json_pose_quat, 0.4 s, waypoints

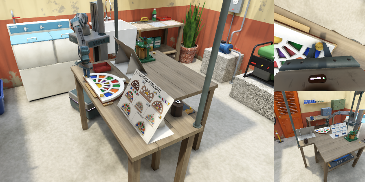R 442 583 50, 0 -1 -100, 18 -98 1, 25. Base. Camera 1293 1936 870, -63 -57 -53, -68 73 3
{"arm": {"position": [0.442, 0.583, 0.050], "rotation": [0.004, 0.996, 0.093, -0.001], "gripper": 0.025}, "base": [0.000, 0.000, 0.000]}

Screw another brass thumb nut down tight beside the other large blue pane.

{"arm": {"position": [0.441, 0.586, 0.053], "rotation": [0.001, 0.919, -0.395, 0.002], "gripper": 0.014}}
